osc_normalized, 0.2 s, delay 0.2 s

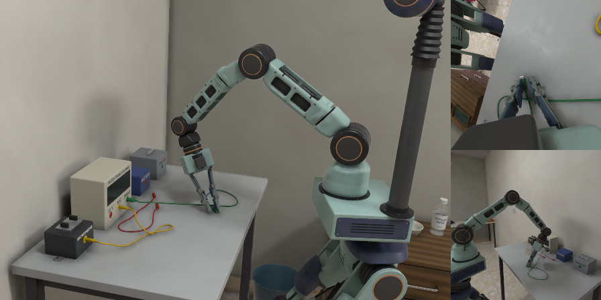R 415 -177 29, -37 26 -89, 89 36 -27, 18. Base. Camera 451 1368 727, -4 -95 -31, -100 3 6

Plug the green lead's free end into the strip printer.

[-0.031, -0.027, -0.004, 0.046, -0.116, 0.018, 0.74, 0.000, 0.000, 0.000]
